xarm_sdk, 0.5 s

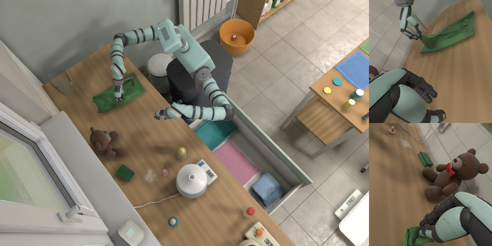R 624 52 385, 0 0 -100, 76 65 0, 0, tips 13 32 105, 18 42 105, 4 40 105. L 489 296 379, 0 -1 -100, -69 72 0, 23, tips 13 -22 104, 17 -57 105, 3 -57 106. Base. Camera 732 912 1883, -20 -32 -93, -82 57 -1
right.set_servo_cartesian([624.1, 52.3, 385.1, -179.9, 0.2, 130.9])
right.set_gripper_position(0)
right.move_thumb(12.7, 32.0, 105.0)
right.move_index(18.1, 41.9, 105.4)
right.move_middle(3.8, 40.5, 105.0)
left.set_servo_cartesian([489.1, 295.6, 378.7, -179.8, -0.3, -136.4])
left.set_gripper_position(238)
left.move_thumb(12.8, -21.6, 104.3)
left.move_index(17.5, -56.7, 105.5)
left.move_middle(3.4, -56.9, 105.5)
base.move(0.0, 0.0, 0.0)

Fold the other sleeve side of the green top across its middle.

right.set_servo_cartesian([621.1, 81.4, 345.6, -180.3, 0.0, 128.5])
right.move_thumb(18.2, 72.0, 79.4)
right.move_index(14.6, 16.3, 89.2)
right.move_middle(4.6, 27.8, 97.1)
left.set_gripper_position(242)
left.move_thumb(12.8, -21.2, 104.5)
left.move_middle(3.4, -56.7, 104.8)
base.move(0.1, 0.0, 0.0)
